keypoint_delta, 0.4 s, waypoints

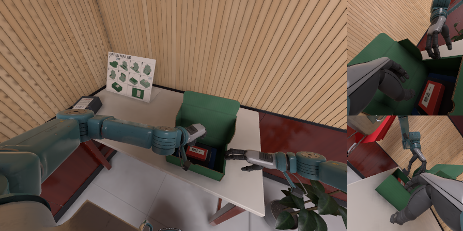R 263 516 245, -42 88 23, -82 -47 32, 81, tips 15 -1 124, 21 95 125, 4 95 125. L 101 447 315, 20 94 29, -74 34 -58, 32, tips 15 -22 124, 21 -68 125, 4 -68 125. Base. Head 22 44. Camera 1363, 0 69 72, 100 0 0

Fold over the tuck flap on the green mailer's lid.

R499512500499498501506503499t500500500i501499500m500499500 L514474501454501469460527454t500498500i500500500m500501499 B500500500 E499500
